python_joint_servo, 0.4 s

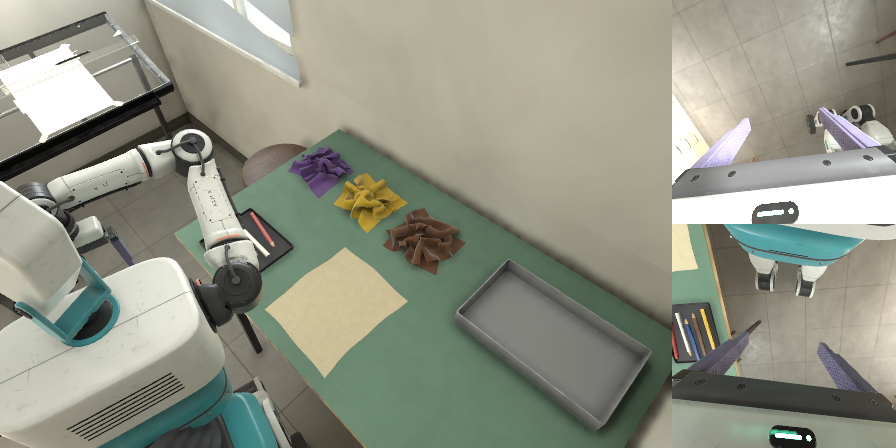R joints 113 11 -79 106 -64 98 -81, 305 16 231, 0 0 -100, 0 100 0, 128. L joints -18 118 27 100 118 -92 22, 399 416 221, 0 0 -100, 0 -100 0, 128. Torso joints 274. Base. Camera -464 -221 1025, 59 -28 -76, -51 -86 -7
right.servo_j([1.967, 0.188, -1.379, 1.846, -1.119, 1.706, -1.414])
right.gripper.move(0.128)
left.servo_j([-0.308, 2.065, 0.474, 1.748, 2.055, -1.601, 0.379])
left.gripper.move(0.128)
torso.move(0.274)
base.move(0.000, 0.000, 0.000)

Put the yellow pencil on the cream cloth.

right.servo_j([1.968, 0.189, -1.378, 1.848, -1.119, 1.705, -1.413])
left.servo_j([-0.311, 2.069, 0.475, 1.748, 2.057, -1.600, 0.380])
base.move(0.006, 0.000, -0.122)
